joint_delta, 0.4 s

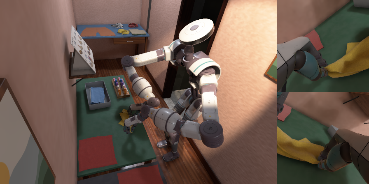R joints 98 12 -116 117 28 -113 136, 554 62 30, 27 -13 -95, 86 -40 30, 0, tips 21 44 155, 30 63 155, 6 62 155. L joints 95 65 -100 125 32 -58 74, 614 237 57, 1 0 -100, -100 9 -1, 0, tips 21 -44 154, 32 -63 155, 6 -64 154. Torso joints 496. Base. Camera 861 1038 1110, -27 -74 -62, -96 29 7

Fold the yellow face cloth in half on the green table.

R504499497501504502504500t504536486i498478490m500491495 L500500500499500500500500t504466486i496522490m501508496 B500500500
